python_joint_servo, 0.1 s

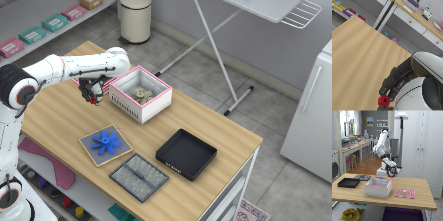R joints -7 17 99 18 78 -125, 560 197 103, 1 -1 -100, -4 100 -1, 18, tips 20 46 176, 33 85 178, 8 84 178, -15 61 79, -31 60 72. Torso joints 450. Base. Camera -117 -863 1318, 50 49 -71, 73 -68 6
arm.servo_j([-0.127, 0.300, 1.722, 0.312, 1.364, -2.173])
arm.gripper.move(0.018)
arm.move_thumb(0.020, 0.046, 0.176)
arm.move_index(0.033, 0.085, 0.178)
arm.move_middle(0.008, 0.084, 0.178)
arm.move_ring(-0.015, 0.061, 0.079)
arm.move_little(-0.031, 0.060, 0.072)
torso.move(0.450)
base.move(0.000, 0.000, 0.000)

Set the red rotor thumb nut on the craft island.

arm.servo_j([-0.129, 0.327, 1.793, 0.385, 1.267, -2.195])
arm.gripper.move(0.003)
arm.move_thumb(0.021, 0.056, 0.173)
arm.move_index(0.032, 0.078, 0.176)
arm.move_middle(0.009, 0.080, 0.175)
arm.move_little(-0.030, 0.059, 0.073)
